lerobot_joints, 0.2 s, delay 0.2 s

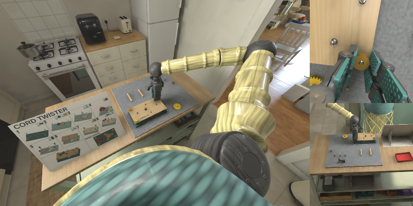R joints 114 73 52 124 -92 -75 -27, 572 -392 987, -1 0 -100, 97 -25 0, 23. Torso joints 750. Base. Head -36 50. Camera 113 -47 1595, 52 -38 -76, -59 -81 0
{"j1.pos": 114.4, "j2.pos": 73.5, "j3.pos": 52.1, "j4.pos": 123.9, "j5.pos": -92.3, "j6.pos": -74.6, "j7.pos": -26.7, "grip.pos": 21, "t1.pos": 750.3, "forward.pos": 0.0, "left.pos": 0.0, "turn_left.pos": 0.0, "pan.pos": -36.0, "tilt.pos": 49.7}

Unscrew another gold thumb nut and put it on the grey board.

{"j1.pos": 115.0, "j2.pos": 73.3, "j3.pos": 51.5, "j4.pos": 123.9, "j5.pos": -92.4, "j6.pos": -74.5, "j7.pos": -74.5, "grip.pos": 0, "t1.pos": 749.5, "forward.pos": 0.0, "left.pos": 0.0, "turn_left.pos": 0.0, "pan.pos": -36.0, "tilt.pos": 49.7}
